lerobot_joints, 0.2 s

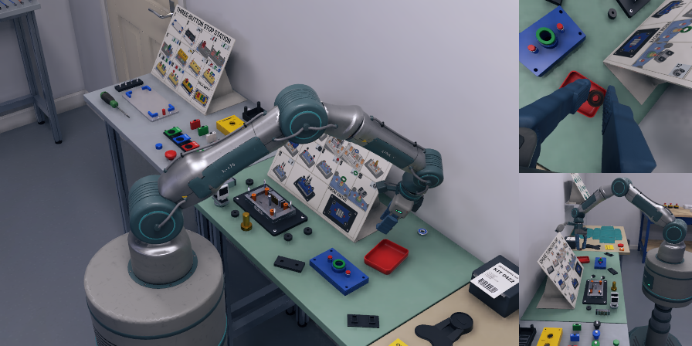R joints 37 52 75 23 68 22, 575 -301 979, 4 42 -90, 94 29 18, 25. Torso joints 260. Base. Camera -745 -1081 2218, 59 56 -58, 68 -74 -2
{"j1.pos": 37.3, "j2.pos": 52.3, "j3.pos": 75.1, "j4.pos": 23.1, "j5.pos": 68.0, "j6.pos": 21.7, "grip.pos": 28, "t1.pos": 259.9, "forward.pos": 0.0, "left.pos": 0.0, "turn_left.pos": 0.0}

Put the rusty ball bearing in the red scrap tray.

{"j1.pos": 37.9, "j2.pos": 56.8, "j3.pos": 75.0, "j4.pos": 24.5, "j5.pos": 63.1, "j6.pos": 21.1, "grip.pos": 1, "t1.pos": 259.9, "forward.pos": 0.0, "left.pos": -0.1, "turn_left.pos": 0.0}
